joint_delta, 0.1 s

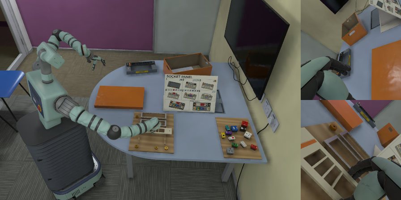R joints 42 63 -33 56 126 -70 -47, 555 -454 36, 0 0 -100, 67 74 0, 50, tips 13 7 105, 20 70 105, 5 70 105. L joints 115 64 -79 125 107 -99 119, 460 100 332, 0 0 -100, -100 0 0, 81, tips 13 10 103, 18 -89 104, 3 -89 105. Torso joints 219. Base. Camera -198 -1334 1419, 46 56 -68, 78 -62 2

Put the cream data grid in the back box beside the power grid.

R505537505549510482548485t502528495i499485498m500485497 L500501500501500500500500 B500500500
